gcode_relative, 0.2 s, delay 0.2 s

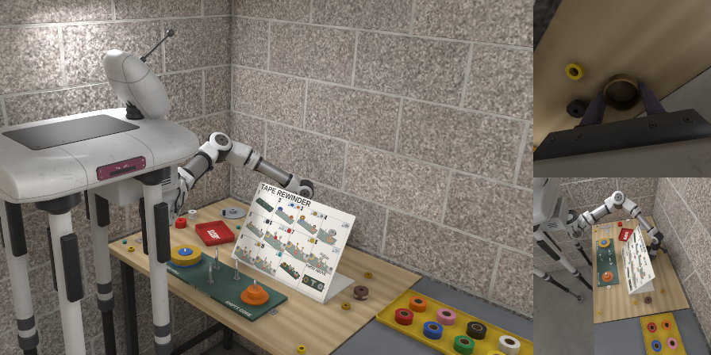R 799 -137 17, 1 0 -100, -50 -86 -1, 56. Base. Camera -660 -1250 996, 69 62 -36, 68 -73 3

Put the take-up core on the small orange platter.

G91 G1 X-0.9 Y-0.3 Z37.9 A0.0 B0.0 C0.0 S51.9
